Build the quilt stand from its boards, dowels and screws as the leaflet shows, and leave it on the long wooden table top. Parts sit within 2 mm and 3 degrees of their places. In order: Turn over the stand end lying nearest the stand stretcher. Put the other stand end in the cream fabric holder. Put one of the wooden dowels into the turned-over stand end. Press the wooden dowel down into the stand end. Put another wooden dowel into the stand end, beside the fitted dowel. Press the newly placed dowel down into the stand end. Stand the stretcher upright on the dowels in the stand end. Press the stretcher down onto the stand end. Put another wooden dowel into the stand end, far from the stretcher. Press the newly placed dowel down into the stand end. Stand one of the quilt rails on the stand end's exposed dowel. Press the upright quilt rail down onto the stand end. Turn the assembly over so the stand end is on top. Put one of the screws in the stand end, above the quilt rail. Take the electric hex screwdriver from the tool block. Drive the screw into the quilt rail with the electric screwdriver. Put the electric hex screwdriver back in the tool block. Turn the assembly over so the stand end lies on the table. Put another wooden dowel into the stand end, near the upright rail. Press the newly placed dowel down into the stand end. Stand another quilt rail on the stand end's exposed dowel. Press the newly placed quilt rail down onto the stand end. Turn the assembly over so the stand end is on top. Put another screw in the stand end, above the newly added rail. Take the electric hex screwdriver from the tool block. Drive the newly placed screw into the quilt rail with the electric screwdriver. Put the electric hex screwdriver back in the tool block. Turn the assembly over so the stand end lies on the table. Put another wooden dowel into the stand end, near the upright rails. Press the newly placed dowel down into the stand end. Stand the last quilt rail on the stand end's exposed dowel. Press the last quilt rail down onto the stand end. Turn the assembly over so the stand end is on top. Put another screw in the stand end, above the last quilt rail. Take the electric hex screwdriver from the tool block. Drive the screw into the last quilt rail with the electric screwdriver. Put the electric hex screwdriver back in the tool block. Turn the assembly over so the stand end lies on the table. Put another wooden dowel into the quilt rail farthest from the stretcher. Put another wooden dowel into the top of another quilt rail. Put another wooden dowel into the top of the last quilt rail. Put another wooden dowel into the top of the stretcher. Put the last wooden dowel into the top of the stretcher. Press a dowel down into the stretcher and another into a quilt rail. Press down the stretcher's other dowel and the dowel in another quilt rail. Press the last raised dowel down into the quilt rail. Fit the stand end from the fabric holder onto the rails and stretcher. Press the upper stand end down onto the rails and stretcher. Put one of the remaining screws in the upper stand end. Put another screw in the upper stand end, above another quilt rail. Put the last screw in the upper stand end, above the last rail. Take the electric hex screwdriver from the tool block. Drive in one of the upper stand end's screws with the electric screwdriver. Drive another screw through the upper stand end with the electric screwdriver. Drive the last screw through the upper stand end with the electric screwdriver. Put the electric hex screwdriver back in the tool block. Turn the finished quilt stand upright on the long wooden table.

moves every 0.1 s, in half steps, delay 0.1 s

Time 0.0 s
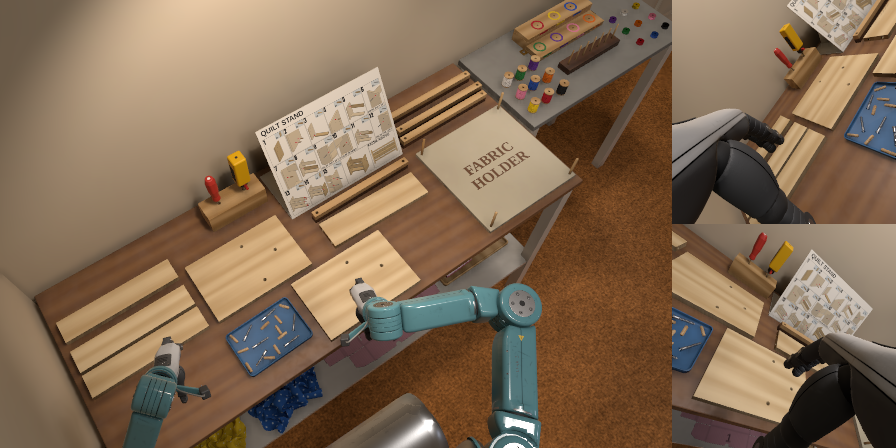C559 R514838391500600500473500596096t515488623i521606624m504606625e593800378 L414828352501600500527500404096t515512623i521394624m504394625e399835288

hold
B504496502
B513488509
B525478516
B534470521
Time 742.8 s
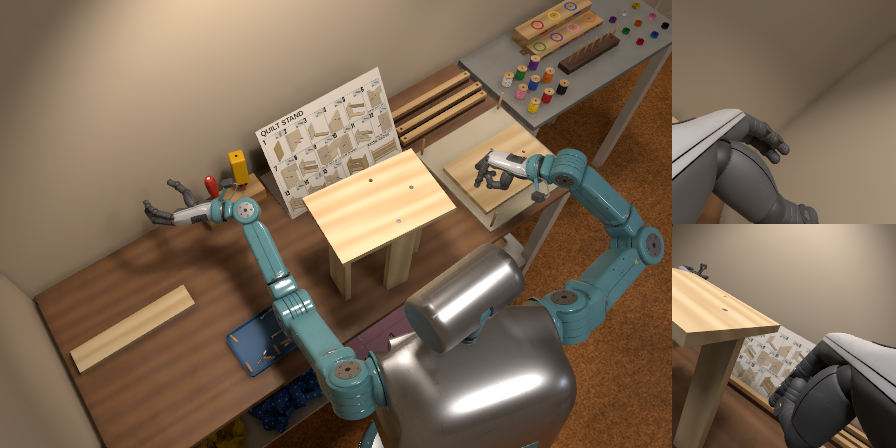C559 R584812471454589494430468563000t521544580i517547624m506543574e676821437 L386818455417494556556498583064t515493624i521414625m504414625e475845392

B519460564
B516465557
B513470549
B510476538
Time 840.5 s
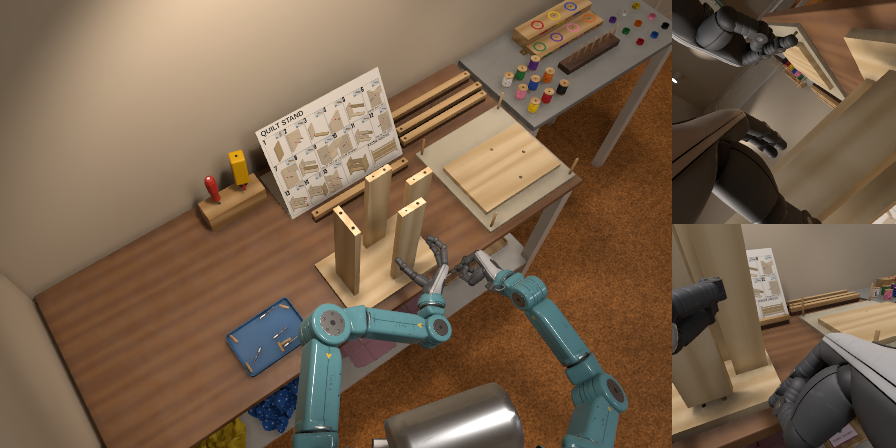C559 R579865435428569506505496600000t521544580i517547624m506543575e650849347 L550844434442499582418498442084t515503624i521404626m504404625e494810370

R522386506507496489500
R522384506507496489500 L502502496
R522386506505496488500
R522386506505498488500e500442528
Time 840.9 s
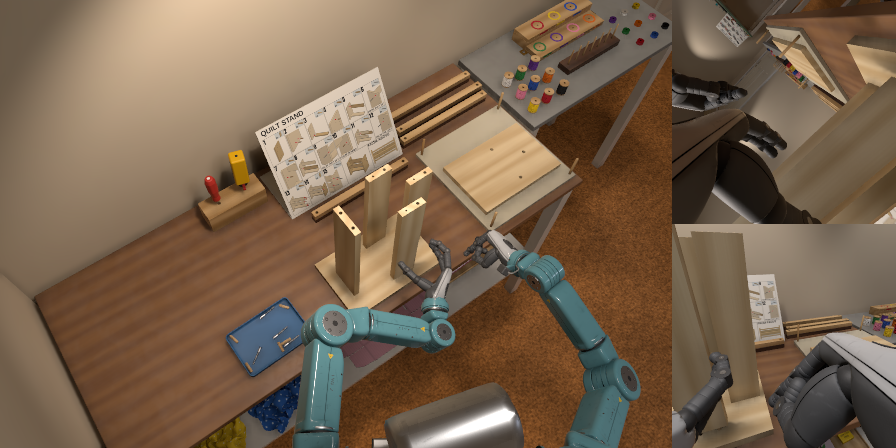C559 R584841436434575508502491600000t521544580i517547624m506543575e653837353 L551844433442499581419498442084t515503624i521404626m504404625e495811370

R524386506507498489500e498440528
R522384506507498489500e494436528
R524386506505498488500
R522386506505496488500
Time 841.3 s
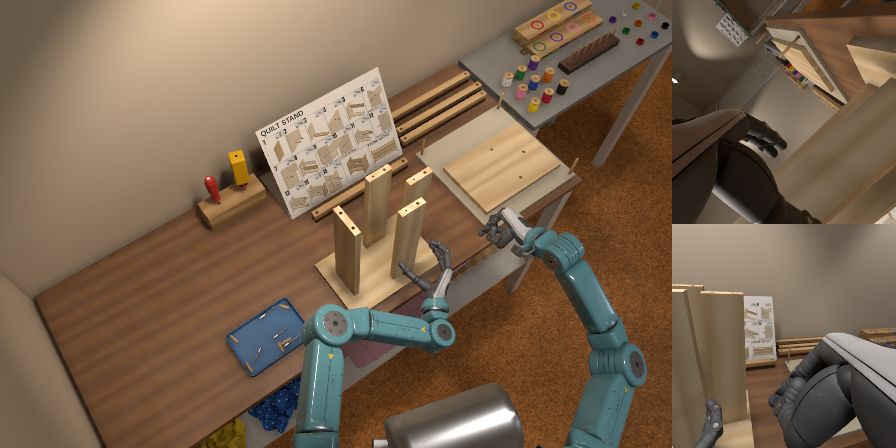C559 R589817438440580511500487599000t521544580i517547624m506543575e652824358 L551844433442499581419498442084t515503624i521404626m504404625e495811370

R522386506507496487500 L500500500
R522386506507498487500
R522388506507498489500
R514394505507498489500
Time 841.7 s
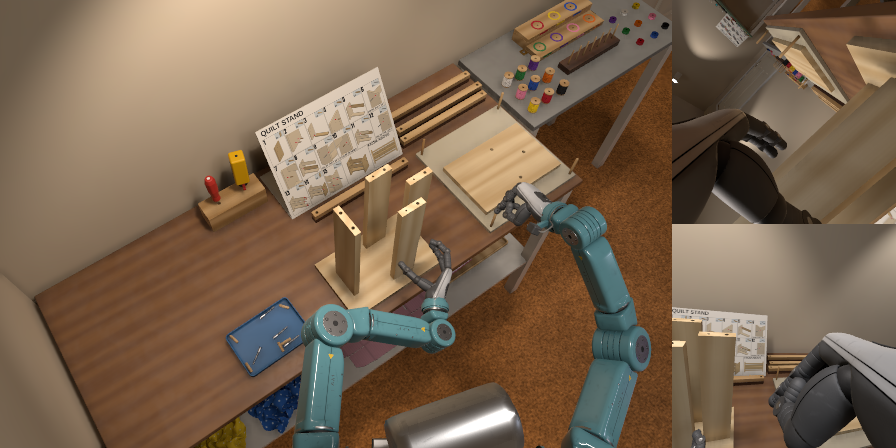C559 R594793439447584513496482598000t521544580i517547624m506543575e648807362 L551844433442499581419498442084t515503624i521404626m504404625e495811370

R479426506509498485500
R437464509510496479500
R405496512512496477500
R389510511514496475500e430490524
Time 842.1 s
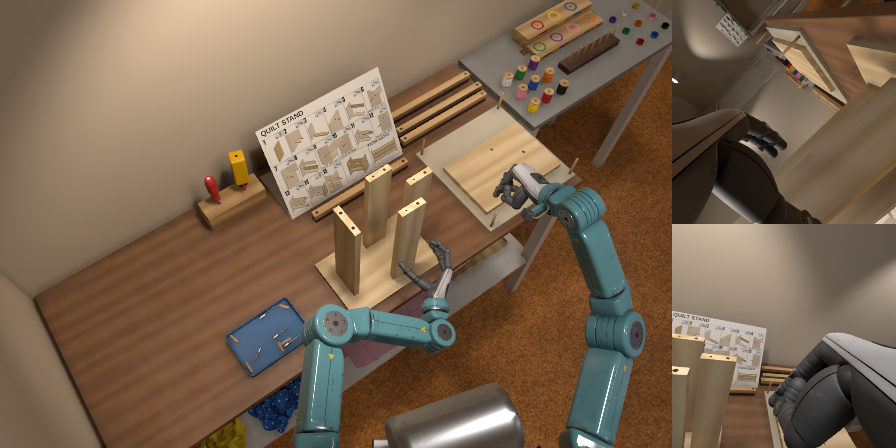C559 R584784441459589518491477597000t521544580i517547624m506543575e639796366 L551844433442499581419498442084t515503624i521404626m504404625e495811370

R383516510514496475500
R383516510512494475500
R383516508514494477500
R387520508514496477500
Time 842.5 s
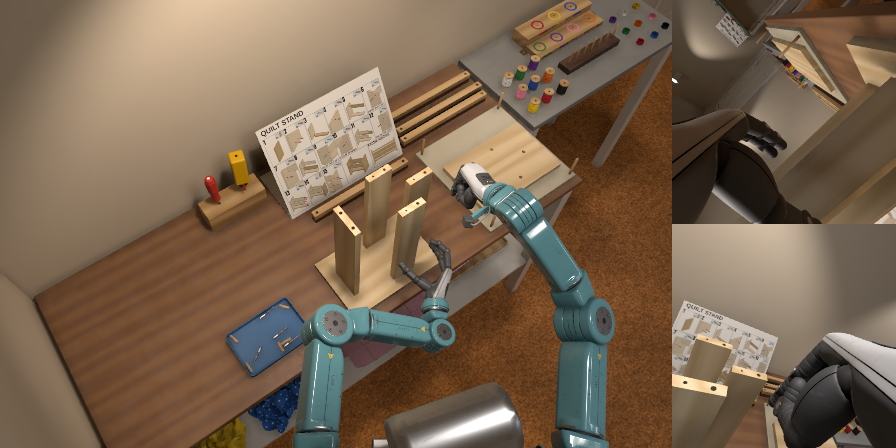C559 R557788443477594526481469593000t521544580i517547624m506543575e622793370 L551844433442499581419498442084t515503624i521404626m504404625e495811370

R415528507510496483500
R448538504507498489500
R478540502
R494532501
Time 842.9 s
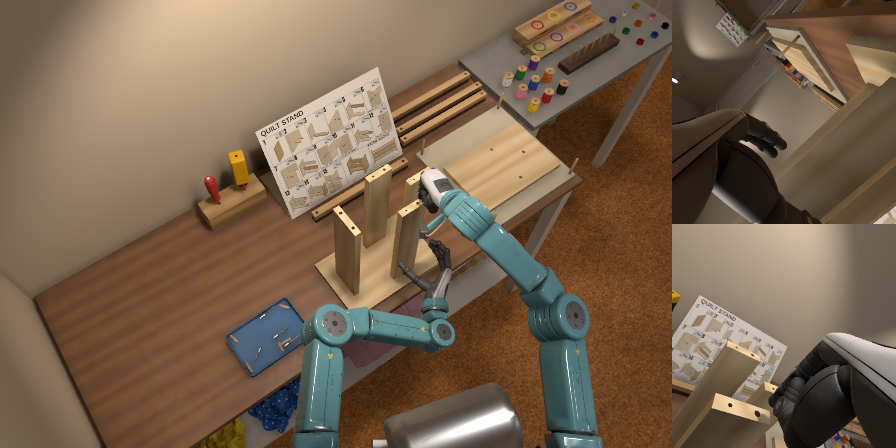C559 R548794444483594530478467592000t521544580i517547624m506543575e613794370 L551844433442499581419498442084t515503624i521404626m504404625e495811370

R500518500
hold
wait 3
R500502502
R500506502
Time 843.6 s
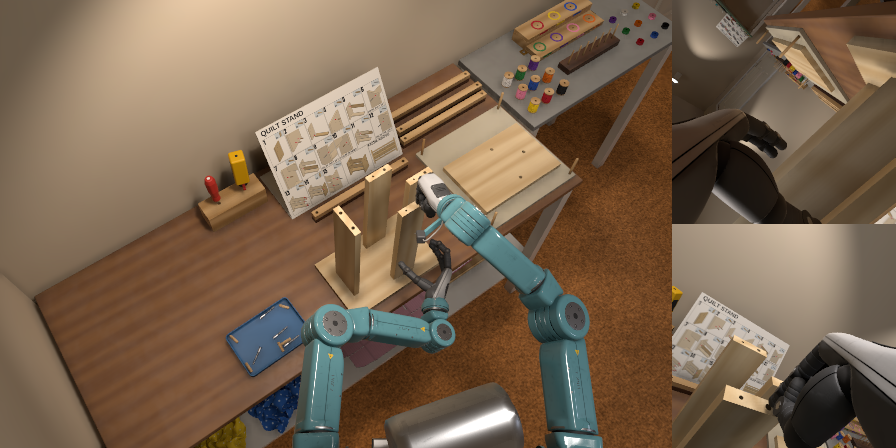C559 R548796444483594530478467592000t521544580i517547624m506543575e614795371 L551844433442499581419498442084t515503624i521404626m504404625e495811370

R500510500
R500514500
R500514500
R500518500
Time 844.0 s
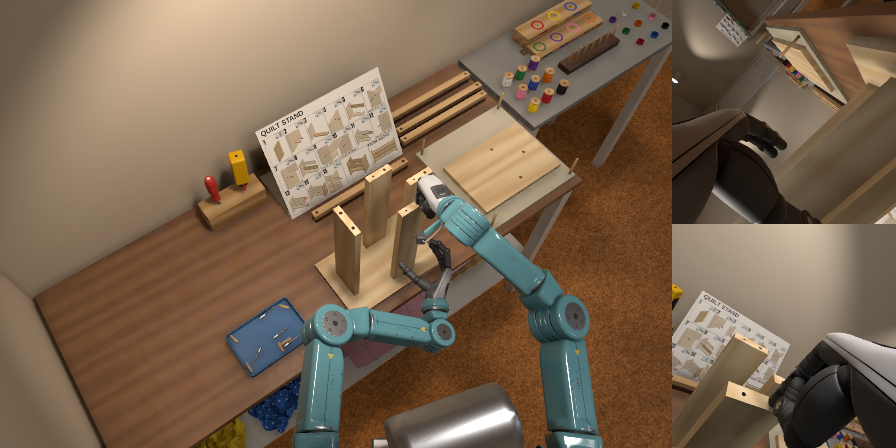C559 R548798444483594530478466592000t521544580i517547624m506543575e614796371 L551844433442499581419498442084t515503624i521404626m504404625e495811370

R500522502
R500524502
R500528502
R500532504
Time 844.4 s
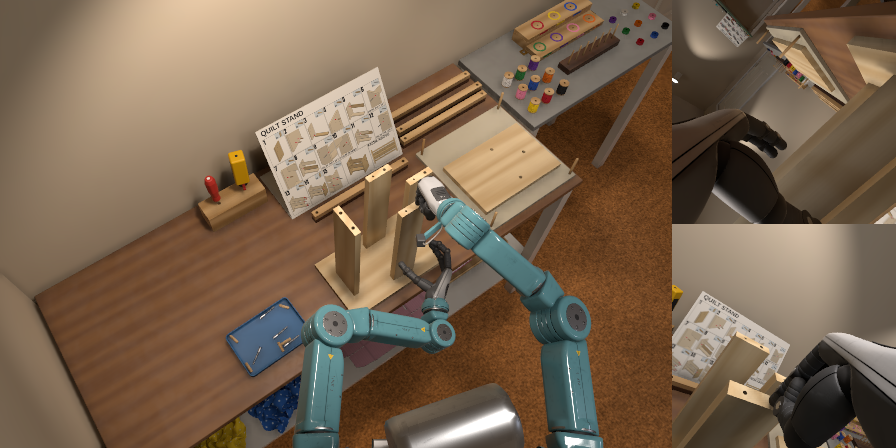C559 R548799444482593531478465591000t521544580i517549625m506544575e615798371 L551844432442499581419498442084t515503624i521404626m504404625e495811370

R500534504
R500538504
R499542506
R499544506494500497500
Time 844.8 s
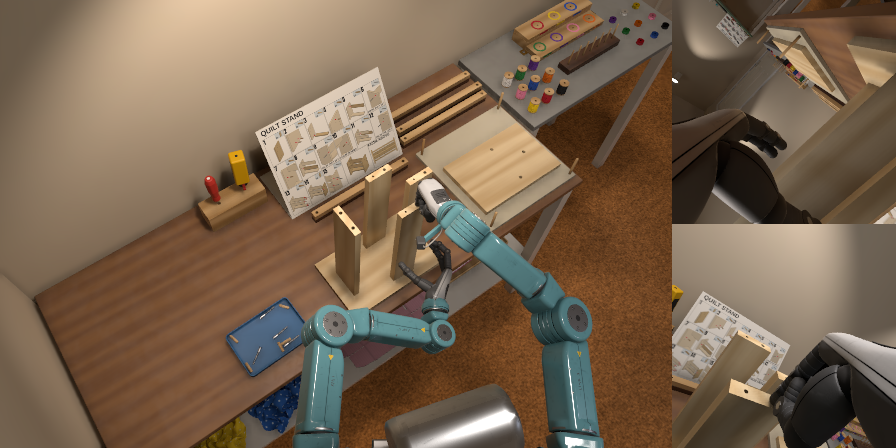C559 R548801444482593532478464591000t521544580i517550625m506543575e616799371 L551844432442499581419498442084t515503624i521404626m504404625e495811370

hold
Ri501496499
Ri501495498
hold
